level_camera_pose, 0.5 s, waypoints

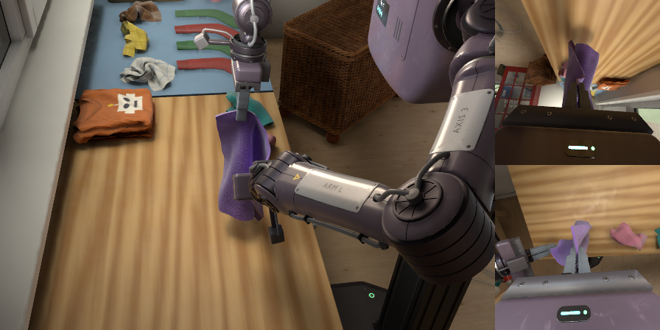R 4 635 905, -7 99 -12, -9 11 99, 3. L 37 740 807, -11 67 73, -99 -1 -14, 3. Base. Camera 1717, 2 65 76, 100 -3 0
R501659476493599488491511599003 L509685452489567573401499486003 B500500500

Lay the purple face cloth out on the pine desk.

R509664478491599489546514588001 L516677443490583555401497486000
